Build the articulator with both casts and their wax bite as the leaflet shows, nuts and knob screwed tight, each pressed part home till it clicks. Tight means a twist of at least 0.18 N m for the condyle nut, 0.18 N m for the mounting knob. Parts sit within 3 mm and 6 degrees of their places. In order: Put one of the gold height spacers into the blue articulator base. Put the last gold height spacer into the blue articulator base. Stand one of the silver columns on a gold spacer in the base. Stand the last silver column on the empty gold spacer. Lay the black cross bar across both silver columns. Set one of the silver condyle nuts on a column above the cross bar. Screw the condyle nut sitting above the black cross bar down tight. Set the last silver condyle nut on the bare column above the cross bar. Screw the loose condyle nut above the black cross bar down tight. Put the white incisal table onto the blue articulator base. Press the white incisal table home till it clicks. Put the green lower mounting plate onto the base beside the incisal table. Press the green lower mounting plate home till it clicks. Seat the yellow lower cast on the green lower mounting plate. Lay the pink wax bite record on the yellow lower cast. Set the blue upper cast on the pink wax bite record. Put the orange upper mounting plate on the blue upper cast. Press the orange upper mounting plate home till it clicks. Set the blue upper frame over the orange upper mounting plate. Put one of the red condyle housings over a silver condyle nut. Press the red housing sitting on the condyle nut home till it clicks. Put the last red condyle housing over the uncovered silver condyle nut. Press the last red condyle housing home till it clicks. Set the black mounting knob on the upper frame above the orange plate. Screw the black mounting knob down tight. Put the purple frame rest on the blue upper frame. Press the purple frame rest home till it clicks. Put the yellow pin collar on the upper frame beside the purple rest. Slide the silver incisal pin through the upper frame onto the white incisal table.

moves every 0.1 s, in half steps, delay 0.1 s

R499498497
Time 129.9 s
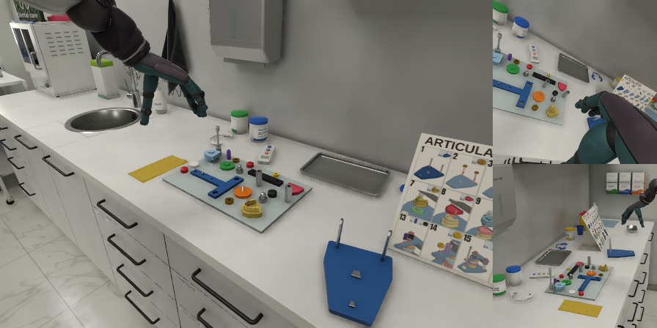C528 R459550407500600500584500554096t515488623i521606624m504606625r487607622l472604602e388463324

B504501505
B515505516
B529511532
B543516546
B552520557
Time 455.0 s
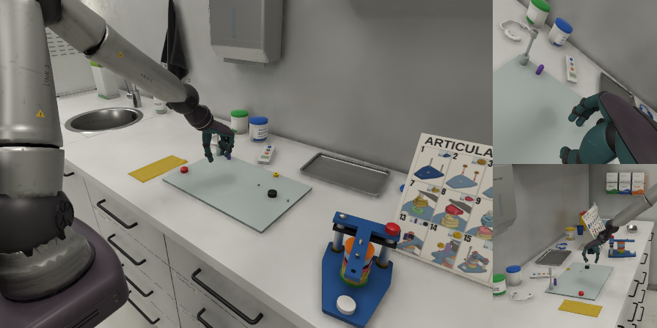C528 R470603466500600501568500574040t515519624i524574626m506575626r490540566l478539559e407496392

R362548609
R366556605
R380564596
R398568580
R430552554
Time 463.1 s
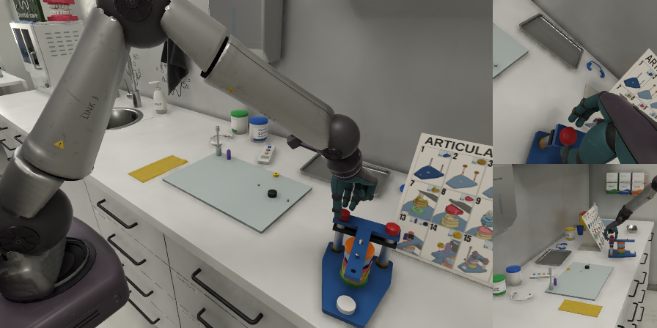C528 R554598391501600495567503574026t515526625i524567626m506567626r491541565l479539559e464498361

Rt500505499i500496499m500497499
Rt502520493i498489496m499490495r499500498l500501498
R497498500t500506498i499496499m500496498r499500500l500500499
Rt501514495i499492498m500491497r500500498l500500498
Rt499494503i501500502m501500503r500500501l500500501
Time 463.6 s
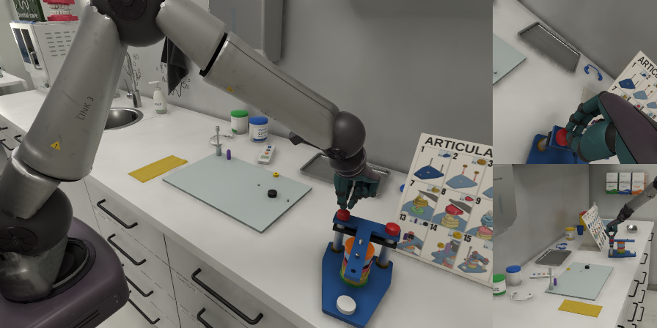C528 R554597390500600500567500574000t516543621i523555624m506555623r490540565l478539559e464497359

Rt499495503i501499501m500500502
Rt499497503i501498501m500499502
Rt500502501i500496500m500496500
Rt500504500
R499504499t502518493i498491497m499492496r500500499l501500499
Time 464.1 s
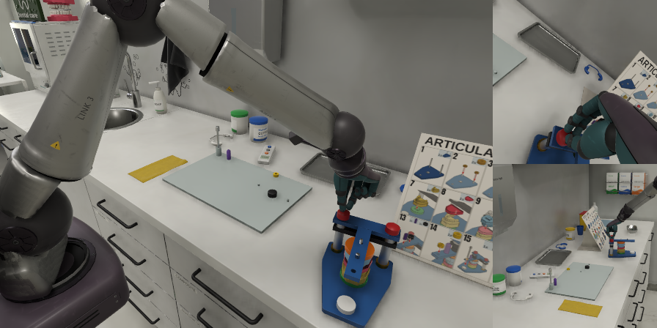C528 R554597390500600500567500574000t515541625i524552626m506552625r490540566l478539559e464497359

R499512499t504534482i495483492m498485491r500500497l501500497
R499520499t506538477i494481490m498482489
R499524499t504528485i495486493m499487492r500500497l501501497
R499526499t503518491i496491496m499492496r500500497l501501498
R497532497t504530482i493484492m499485491l500500498
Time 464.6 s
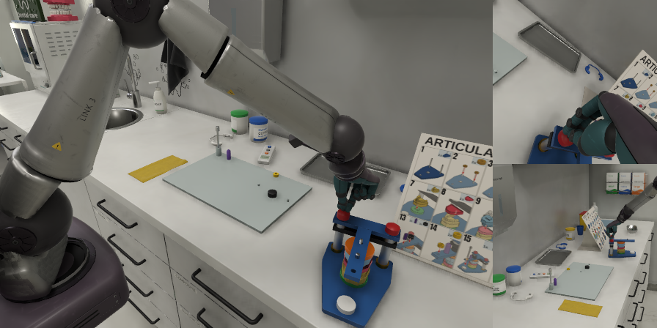C528 R554599391501600500567499574000t516548622i526549625m505548623r490540562l479540556e465498359

R499534499t506536474i492480489m499482488r500500497l500500498
Ri492480489l500500498
Rt506535475r500501497l500501498
Rt506529479i493480489m499491495l500501498
Rm499493497r500501498l500501498
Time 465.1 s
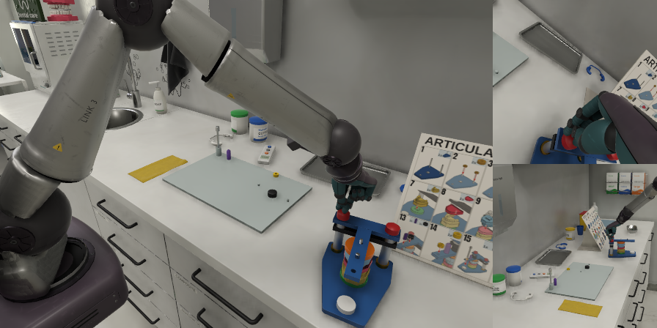C528 R553600392501600501567499574000t515556618i523547624m505539617r490540559l479540553e466499359

R501520486r500501498
Rl500501499
R501518486r500501499
R501510486r499502499
R501504486
R501496489t506527481
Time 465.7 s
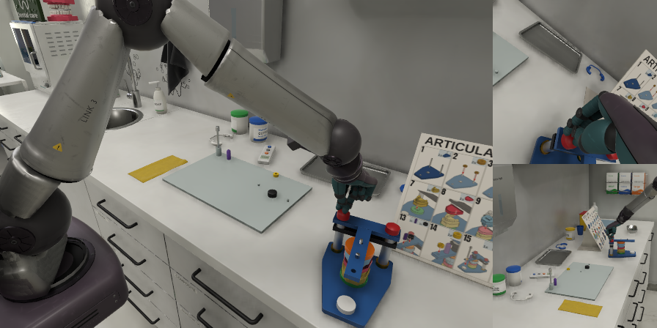C528 R553600392501600500567499574000t515556618i524548624m505540618r490543556l478542551e466499359

R501488489t505525483i494482490m499493496
R501478489t505523485i494483491m499494497r500500501
R501474489t504519488i495486493m500497498r500499501l501499501
Rt502501498i498498498m501508503r500500503
Rt500479505i500513501m501522506r501497506l501497505
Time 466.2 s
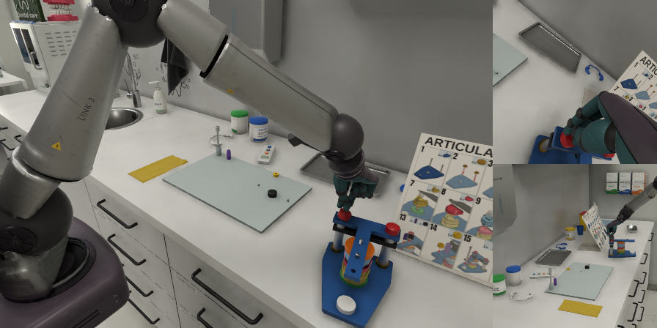C528 R554597390500600500567500574000t515556619i524549624m505541619r490542557l478541552e464497359

Rt500470505i501518501m501525506r500498505l501498507
Rt500471506m501525507r500499503
Rm501523509r500500502l500500504
R499498499i499504500r500500502
Rr500500502
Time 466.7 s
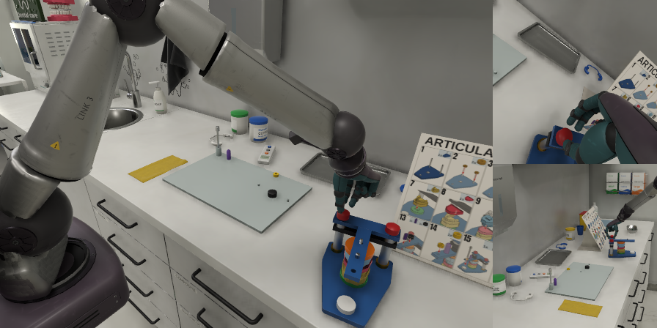C528 R554597390500600500567500574024t515528624i524567625m506567625r490541563l479539559e464497359

Rr500500502
Rr500500502
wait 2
R506500510t500498500i500502500m500503500
R514500519501500501500
R521500527m500502500
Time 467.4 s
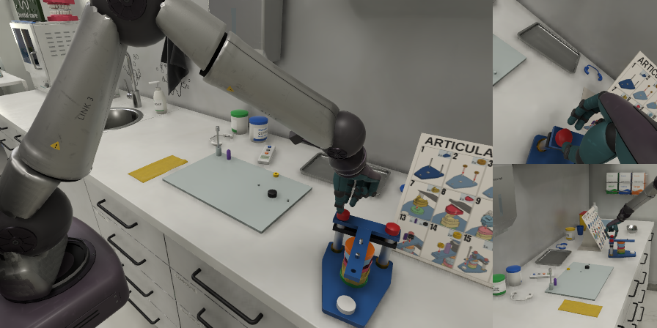C528 R554597391500600500567500574027t515526624i523568625m506568625r490540566l479539560e464497359

R520498525
R513500518
R505502509
R503508503
R500514500
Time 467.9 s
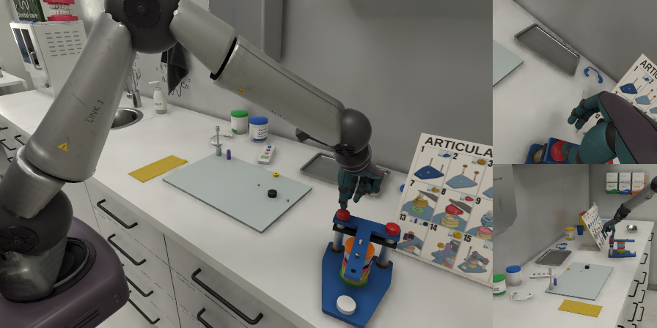C528 R557597395500600500567500574029t515525624i523569625m506569625r490540566l479539560e467500361

R499520499
R499520499
R496520498
hold
Rt499499501
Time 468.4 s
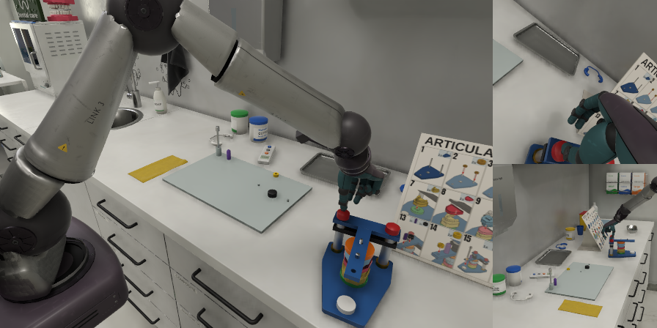C528 R558598395500600500567500574029t516525624i523569625m506569625r490540566l479539560e468501361

hold
hold
R497528500
R499534499
R499536499t498498501
hold
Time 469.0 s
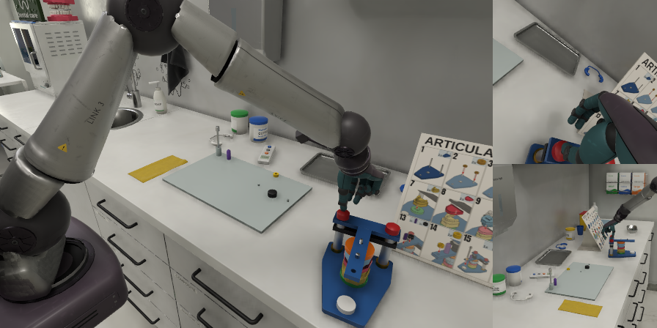C528 R557598395500600500567500574029t516525624i523569625m506569625r490540566l479539560e468501362

Rt498498502
hold
hold
hold
R499502499
R494474505t498493500i500506500m500505500
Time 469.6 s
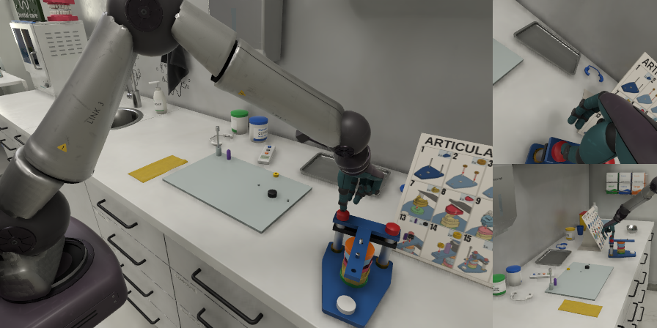C528 R558598395499600499568501574030t516525625i523569625m506569625r490540566l479539560e468501362

R472456538503506497500t498490500m500506500
R445444576503516497500t499490500e427462538
R417458611501524499500t501498499e413462561
R405486630501528499500e412474576
R401514639499528499500t501503499
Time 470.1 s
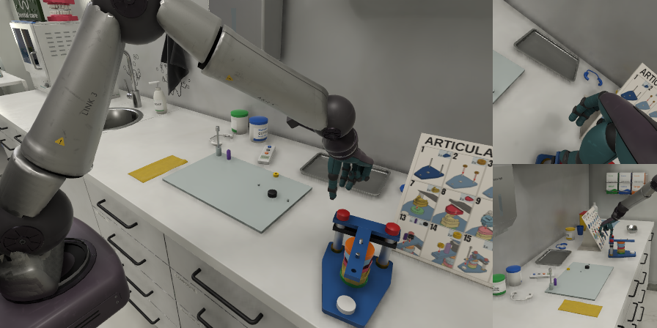C528 R550592406499600500573500568044t514516625i523575625m506575625r490540566l479539560e456496369

R403532637499528499500
R403548635500528500500
R406560632501530499500
R409574626501530499500
R414586620501530499500
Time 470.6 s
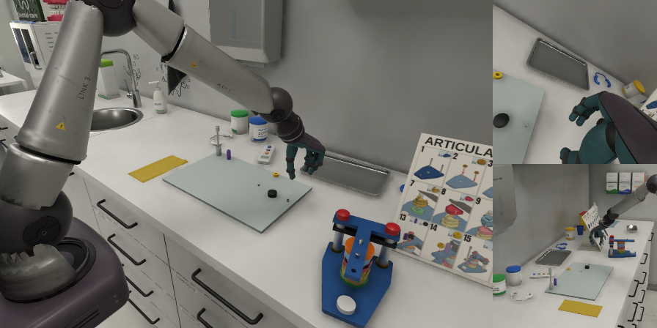C528 R531600433499600500585500553042t515518624i523575625m506575625r490540566l479539560e441499389

R427594602500526500500
R443594580500522500500
R464570550
hold
hold
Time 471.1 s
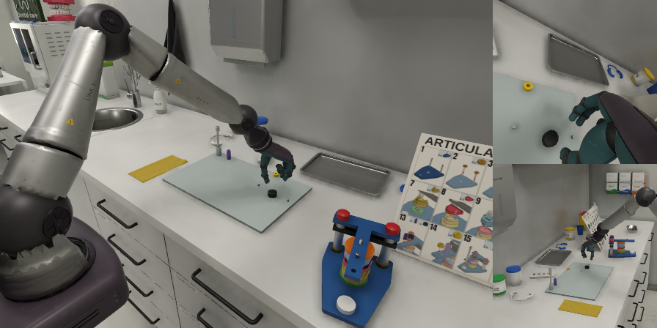C528 R519616450499600500592500539042t515518624i523575625m506575625r490540566l479539560e431512408

hold
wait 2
R500500497
hold
R503500495
hold
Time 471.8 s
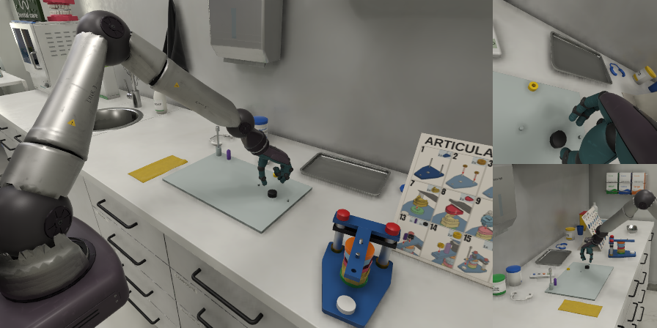C528 R519618451500600500592500539042t515518624i523575625m506575625r490540566l479539560e431512408

R503500495
hold
hold
hold
R496532498500502497500
R493560501
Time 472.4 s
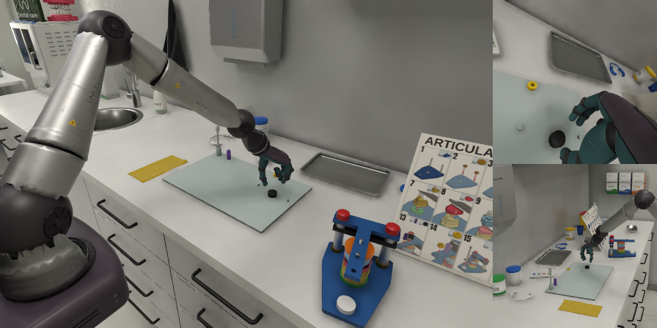C528 R519618450500600500592500539042t515518624i523575625m506575625r490540566l479539560e431512409

R493570501
R496554501t500505500i500495500m500494500
R499530499t500511500i500488500m500488500
Rt500511500
Rt500502500i500499500m500499500
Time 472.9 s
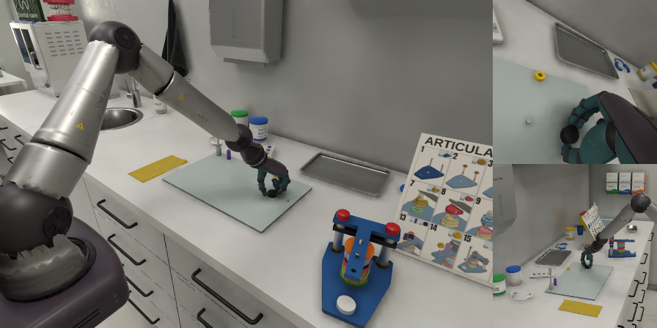C528 R518628451501600500592499538025t515526624i524566626m506566626r490540566l479539560e434517412

Rt501505499i500499499m500499499r500500498l500500498
Rt501506498r500500497l501500497
R500494497500498500500t501507499i500496500m500496499
R503464492500488500500t500505499i499497500r500500497l501501497
R508428482500476500500i499496499m500496499r500500497e529438437
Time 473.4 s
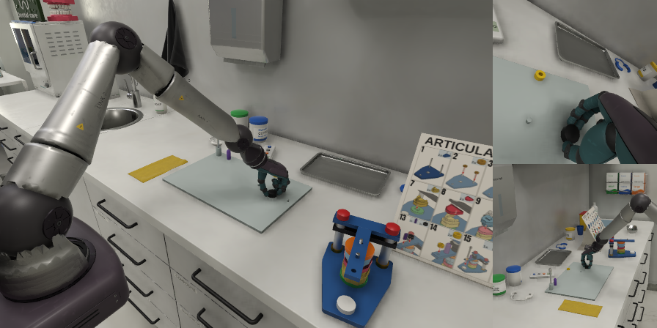C528 R518627451501600500592499539024t515527624i524566626m506566625r490540562l479539556e434516411

R521396454501458501500t500506499i499496499m500496499l500500498e562404383
R534380427501442501500r500500497l500500498e583394341
R547382399501430501500e593406321
R555390381501424499500e587428321
R563406366501420499500r500501499l500501499e578454337
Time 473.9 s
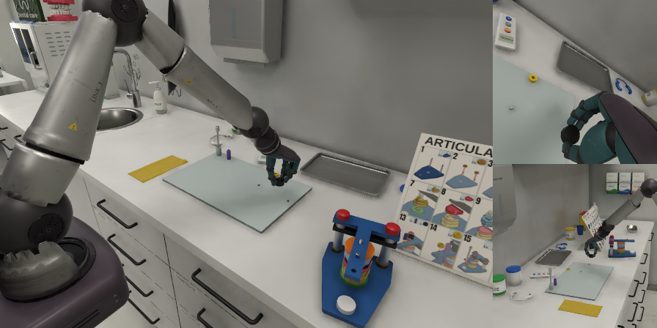C528 R525608437500600500573501569024t515527624i523566625m506566625r490540559l479540553e448498384

R568418354501418499500e573476360
R574434343501416499500e573498384
R576446336503416500500r499501499
R577458330503416500500
R577468327501416501500
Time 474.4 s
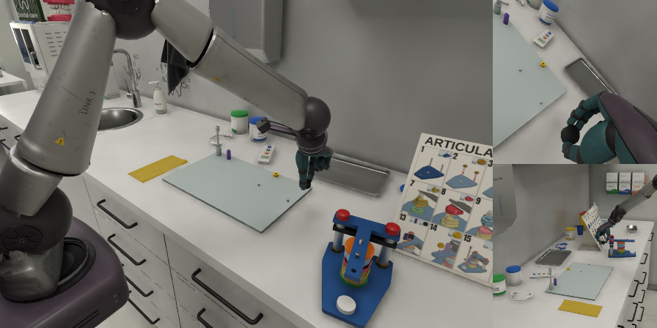C528 R537596412501600500531500595024t515527624i523566625m506566625r490542558l478541553e459496364

R578476326501416501500
R578486326501416501500
R573498336501422501500
R564508349499430501500
R545510388499448501500
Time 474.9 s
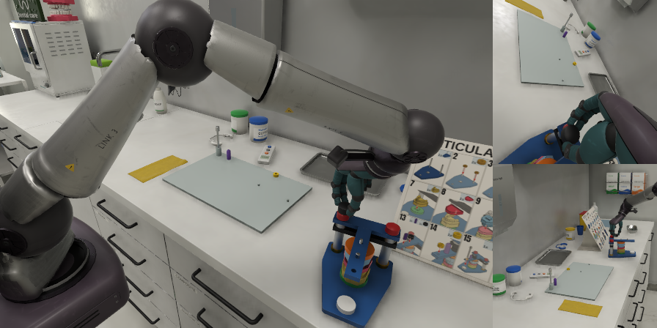C528 R554592377500600501473499596024t515527624i523566625m506566625r490542558l478541553e482512347

R524508433499468501500
hold
hold
hold
hold
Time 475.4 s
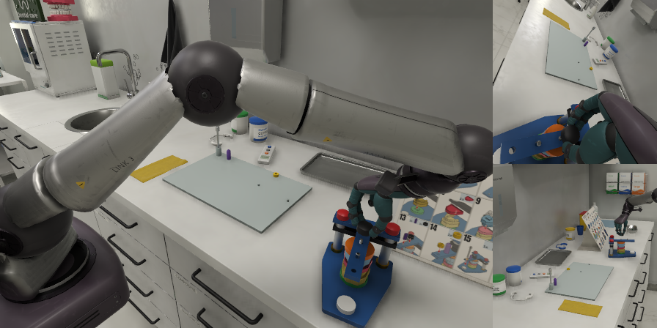C528 R557594369500600500459499591024t515527624i523566625m506566625r490542558l478541553e488519344

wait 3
R496496504
hold
hold
R496496501
hold
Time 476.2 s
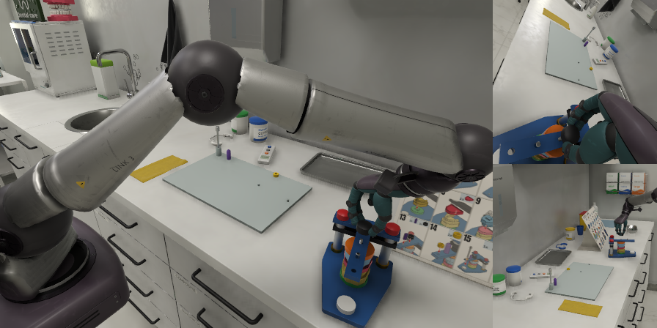C528 R557593369500600500459500591024t515527624i523566625m506566625r490542558l478541553e487519345

hold
R499516501496500501500
R498536504494500502500
R498546504494500502500
R499542501
R497528500
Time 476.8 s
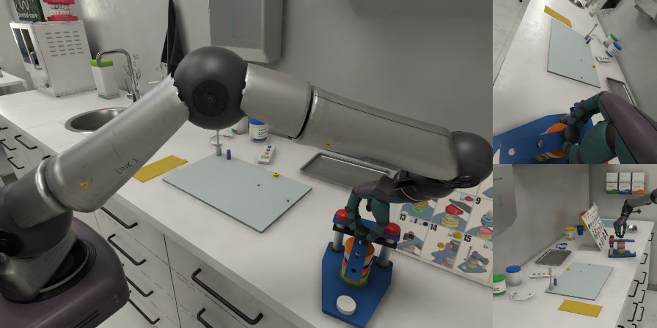C528 R557599370498600498459501591024t515527624i523566625m506566625r490542558l478541553e489521346

hold
R497504500
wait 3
Rt500506499i500498500m500498500
Rt500502500i500499500m500499500
Rt500499500i500501500m500501500
Rt500497500i500503500m500503500
Rt500495500i500505500m500505500
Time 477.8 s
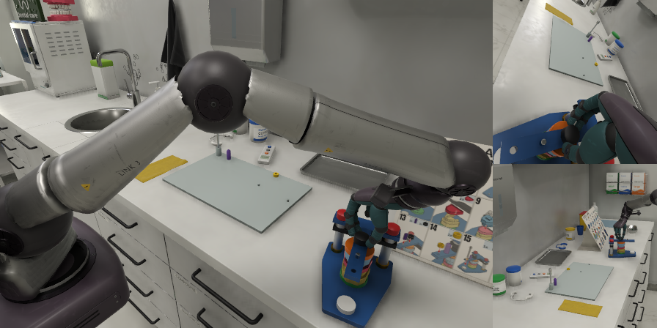C528 R557601370498600497459502591027t515525624i524567626m506567626r490542558l478541553e489522346

Rt500494500i500506500m500507500r500500503l500499502
Rt500496500m500505500r500500504l500499504
Rr500499503
Rr500500502l500500503
Rr500500502
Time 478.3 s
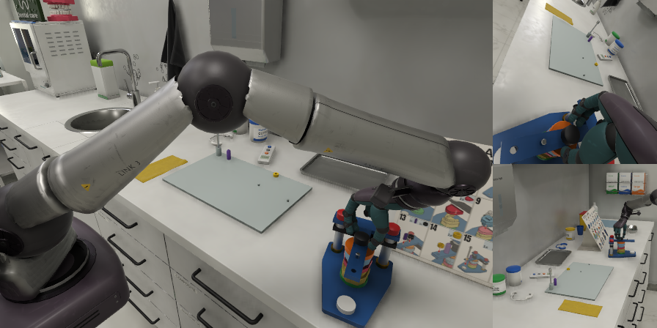C528 R557601370498600497459502591038t514520624i524573626m506574626r490541562l478540557e489522346

R497494500r500500503l501500502e501500510
R497480500
R497464500t501507500i500493500m500493500r500499503l501499502
R497464497503500497500t501512500i500487500m500487500
R498476494504500496500t500512500i500487500m500487500
R498490494506500498500t500510500i500493500m500494500
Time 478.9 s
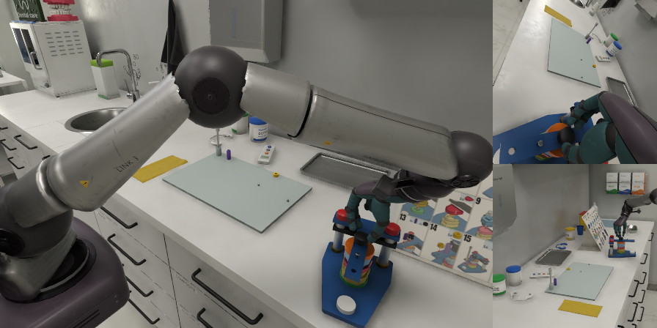C528 R557597369499600498459501591017t515530625i524562626m506563626r490540566l479539560e488520346

Rt500503500i500496500m500496500
Ri500498499m500498499
Rt500504498i499495498m500495498r500500499l500500499
Rt500504500i500498500m500497500r501500500l501500500
Rt500504499i500498500m500498500r501500500
